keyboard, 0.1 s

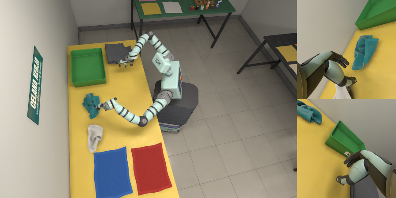R -135 1386 1150, -4 100 1, -99 -4 13, 40, tips 13 13 104, 18 66 106, 3 66 105. L -270 1370 659, -4 100 1, 98 4 -21, 40, tips 12 -13 104, 18 -65 105, 4 -66 106. Base. Camera 1532, 8 87 49, 100 -9 0

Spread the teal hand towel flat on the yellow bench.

R> a1 r2 s10 q2 L> a13 f10
